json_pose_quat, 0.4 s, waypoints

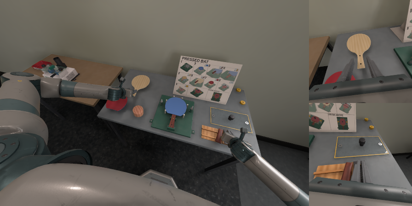R 557 -364 857, 72 -18 -67, -25 -97 0, 5. L 667 368 930, 76 0 -65, 0 -100 0, 49. Base. Camera 126 22 1565, 59 18 -79, 29 -96 0
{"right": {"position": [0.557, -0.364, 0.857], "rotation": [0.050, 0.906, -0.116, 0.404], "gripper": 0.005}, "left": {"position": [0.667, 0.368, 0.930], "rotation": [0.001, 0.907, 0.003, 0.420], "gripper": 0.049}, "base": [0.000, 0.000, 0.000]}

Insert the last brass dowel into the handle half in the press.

{"right": {"position": [0.554, -0.342, 0.895], "rotation": [0.043, 0.909, -0.090, 0.406], "gripper": 0.000}}
